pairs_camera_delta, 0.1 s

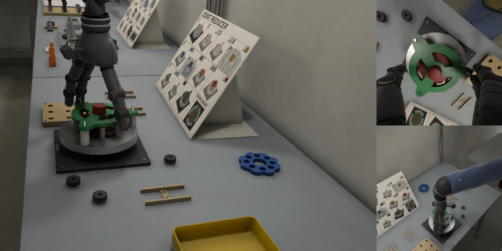R -207 -38 904, -8 91 41, -74 -33 59, 152, tips 0 -91 177, 15 89 178, -15 89 178. Base. Camera 450, 8 -91 -41

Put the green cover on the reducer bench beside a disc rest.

position x=+0 y=+0 z=+0 grip=-10 thumb thumb_x=+0 thumb_y=+8 thumb_z=+0 index index_x=+0 index_y=-9 index_z=+0 middle middle_x=+0 middle_y=-8 middle_z=+0 | base forward=+0 left=+0 turn_left=+0.0
